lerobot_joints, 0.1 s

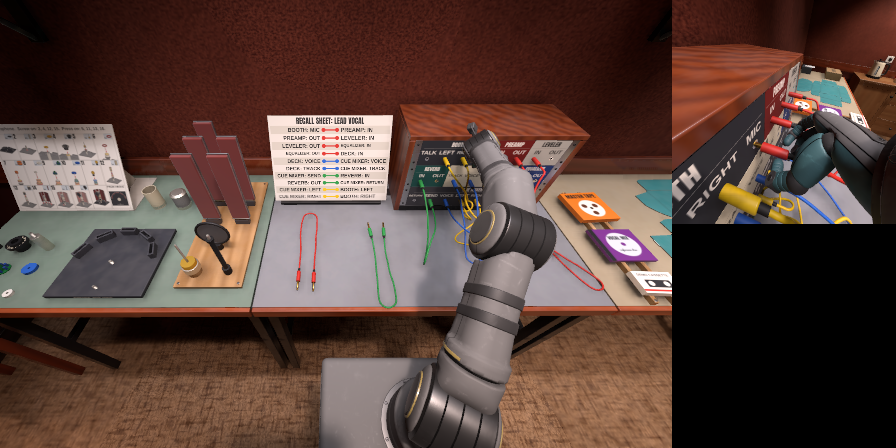R joints 29 50 17 55 -59 44 116, 675 -291 221, 60 -2 -80, -6 -100 -1, 13, tips 14 22 91, 14 57 92, 5 36 64. Torso joints 560. Base. Head 0 49. Camera 19 158 709, 66 0 -75, 0 -100 0
{"j1.pos": 28.7, "j2.pos": 50.1, "j3.pos": 17.4, "j4.pos": 54.9, "j5.pos": -58.6, "j6.pos": 44.0, "j7.pos": 116.2, "grip.pos": 16, "thumb_x.pos": 13.9, "thumb_y.pos": 21.5, "thumb_z.pos": 90.5, "index_x.pos": 14.4, "index_y.pos": 57.3, "index_z.pos": 92.0, "middle_x.pos": 4.6, "middle_y.pos": 36.5, "middle_z.pos": 63.9, "t1.pos": 559.8, "forward.pos": 0.0, "left.pos": 0.0, "turn_left.pos": 0.0, "pan.pos": -0.1, "tilt.pos": 48.8}

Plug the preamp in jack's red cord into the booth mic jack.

{"j1.pos": 31.1, "j2.pos": 46.7, "j3.pos": 19.2, "j4.pos": 61.3, "j5.pos": -61.6, "j6.pos": 42.6, "j7.pos": 119.4, "grip.pos": 16, "thumb_x.pos": 14.0, "thumb_y.pos": 21.6, "thumb_z.pos": 90.5, "index_x.pos": 14.3, "index_y.pos": 57.1, "index_z.pos": 92.0, "middle_x.pos": 4.6, "middle_y.pos": 37.2, "middle_z.pos": 65.2, "t1.pos": 560.6, "forward.pos": 0.1, "left.pos": 0.0, "turn_left.pos": 0.0, "pan.pos": -0.1, "tilt.pos": 48.8}
